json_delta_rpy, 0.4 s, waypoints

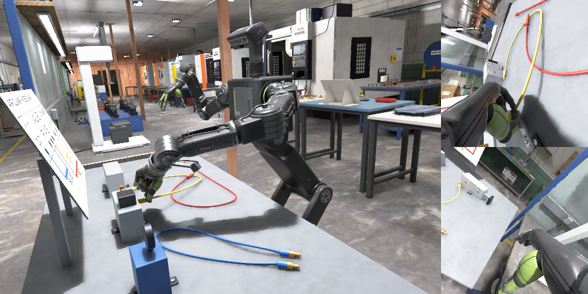R 287 -422 255, 0 0 -100, 100 0 0, 96, tips 15 -12 123, 21 106 124, 4 106 125, -13 107 122, -28 104 102. L 610 237 43, 43 -5 -90, 11 99 0, 0, tips 18 -39 106, 19 -54 108, 7 -45 63, -10 -42 57, -22 -41 51. Base. Camera 747 1100 420, -42 -87 -25, -89 45 -7

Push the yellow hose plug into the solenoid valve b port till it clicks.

{"right": {"position": {"x": 2.5, "y": 0.0, "z": -0.7}, "rotation": {"roll": 0.0, "pitch": 0.1, "yaw": 0.0}, "thumb": {"thumb_x": -0.1, "thumb_y": 0.1, "thumb_z": 0.0}, "index": {"index_x": 0.0, "index_y": -0.1, "index_z": 0.0}, "middle": {"middle_x": 0.0, "middle_y": -0.1, "middle_z": 0.0}, "ring": {"ring_x": 0.0, "ring_y": -0.1, "ring_z": 0.0}}, "left": {"position": {"x": -3.9, "y": -0.1, "z": 4.7}, "rotation": {"roll": 0.1, "pitch": 0.0, "yaw": 0.1}, "grip": 0.08, "thumb": {"thumb_x": -0.5, "thumb_y": 8.2, "thumb_z": 1.7}, "index": {"index_x": -0.9, "index_y": -9.0, "index_z": 0.2}, "middle": {"middle_x": 0.0, "middle_y": 1.5, "middle_z": 10.7}, "ring": {"ring_x": 0.1, "ring_y": 1.6, "ring_z": 8.1}, "little": {"little_x": 0.9, "little_y": 1.9, "little_z": 7.1}}, "base": {"forward": 0.3, "left": 0.0, "turn_left": 0.0}}
